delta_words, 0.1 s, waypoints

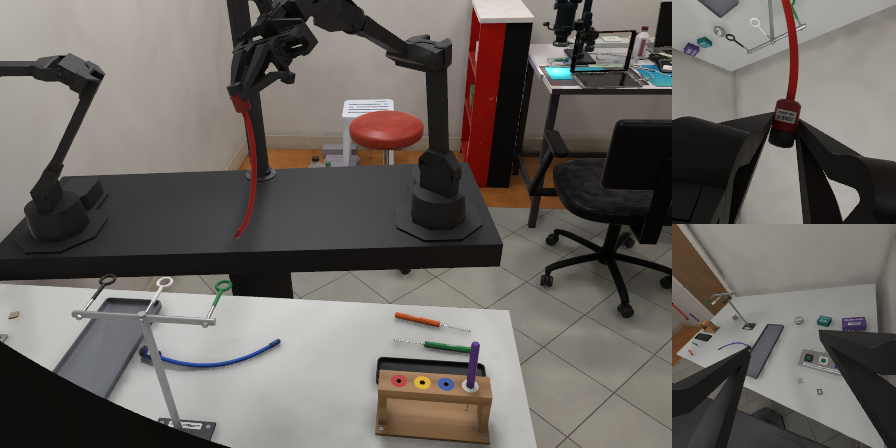R -807 379 939, 39 42 -82, -92 10 -39, 66. L -143 239 714, -49 46 -74, 70 -30 -65, 21. Camera 748, -2 54 84, 100 5 0

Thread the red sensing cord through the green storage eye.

R up 1 tipaway 0 L left 26 up 30 near 32 tipnear 21 cw 4 tipright 8 close 4
